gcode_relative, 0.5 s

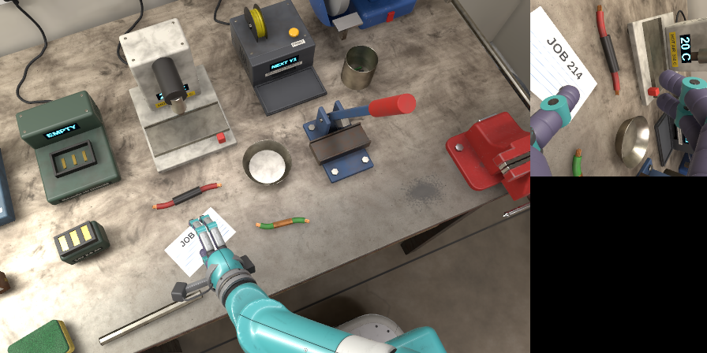R 471 277 121, 82 18 -55, 57 -17 80, 56, tips 0 -36 122, 10 35 123, -10 35 123. Camera 260 242 880, 34 -14 -93, -38 -92 0

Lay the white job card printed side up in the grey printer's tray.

G91 G1 X33.1 Y23.4 Z-24.2 A-12.6 B4.1 C10.4 S56.4
